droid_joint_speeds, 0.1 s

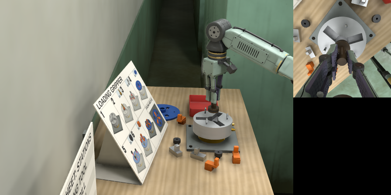R joints -90 113 68 94 -116 -108 17, 595 279 1039, 0 0 -100, -50 -86 0, 18. Torso joints 586. Base. Camera 291 1678 1656, 34 -85 -40, -93 -38 0

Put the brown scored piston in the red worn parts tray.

[0.17, -0.10, -0.16, 0.00, 0.07, -0.17, -0.25, 0.92, 0.006, 0.000, 0.000, 0.00]
